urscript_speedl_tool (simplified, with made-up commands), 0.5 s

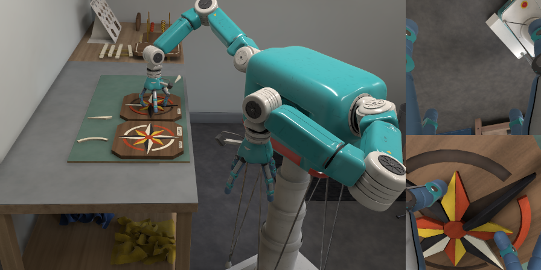R -168 742 1534, 1 100 -2, -99 1 -16, 72, tips 0 -42 123, 96 0 109, 0 43 123, -96 0 109. L 154 595 809, 0 100 0, -54 0 84, 126, tips 0 73 123, 73 0 123, 0 -73 123, -73 0 123. Base. Camera 793, 3 50 87, 100 -5 0

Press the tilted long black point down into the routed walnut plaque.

right: speedl(in_tool([-0.034, -0.027, -0.012, 0.10, -0.01, 0.00]), a=5)
right: rq_move(109)
right: set_thumb([0.000, 0.000, 0.000])
right: set_index([0.000, 0.000, 0.000])
right: set_middle([0.000, 0.000, 0.000])
right: set_ring([0.000, 0.000, 0.000])
left: speedl(in_tool([0.000, 0.000, 0.000, 0.00, 0.00, 0.00]), a=5)
left: rq_move(0)
left: set_thumb([0.000, 0.000, 0.000])
left: set_index([0.000, 0.000, 0.000])
left: set_middle([0.000, 0.000, 0.000])
left: set_ring([0.000, 0.000, 0.000])
set_base([0.000, 0.000, 0.000])
